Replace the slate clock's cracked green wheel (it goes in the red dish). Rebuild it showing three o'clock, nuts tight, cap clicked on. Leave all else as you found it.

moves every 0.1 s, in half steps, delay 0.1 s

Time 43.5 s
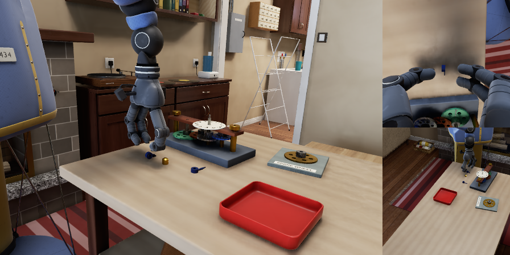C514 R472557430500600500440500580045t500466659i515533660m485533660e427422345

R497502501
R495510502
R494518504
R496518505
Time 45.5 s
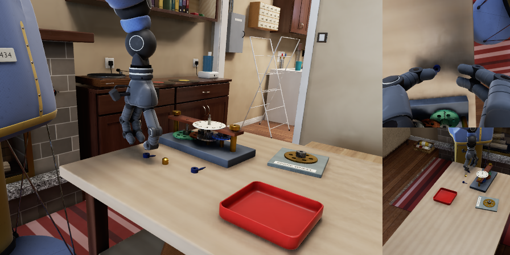C514 R467558436500600500440500580045t500466659i515533660m485533660e429421348

hold
hold
hold
hold
R499492502t500503500i500495500m500495500e490488499
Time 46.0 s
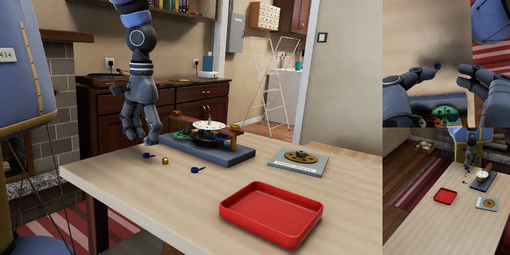C514 R468555436500600500440500580045t500466659i515533660m485533660e428420348

R501482503500502500500e486482497
R510470501500512500500t500506500i500495500m500495500
R525460500500528500500t500501500i500499500m500499500
R553452500500552500500t500502499i500499499m500499499
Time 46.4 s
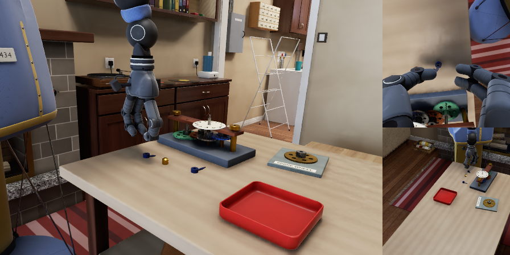C514 R469551436500600500443500582037t500469659i515528660m485529660e427418348

R577448498500574500500t500502500i500498500m500498500e500486513
R590454498500588500500t500500499m500499500e510490520
R596460498500594500500t500501499i500498499m500498500e520502522
R599470497500598500500t500500499i500499500m500500501e529512525
